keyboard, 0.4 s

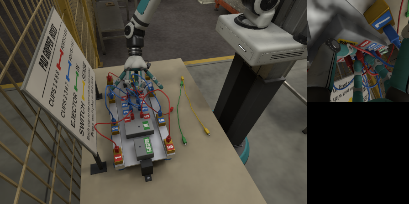R -68 556 592, 3 75 -66, 4 -66 -75, 25, tips 0 -17 143, 113 -36 129, 13 18 145, -14 19 146, -112 -36 130. Base. Camera 668, 1 73 69, 100 -1 0

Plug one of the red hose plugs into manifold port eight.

> r11 s1 z31 thumb 0 -10 2 middle 4 5 1 ring -3 4 0
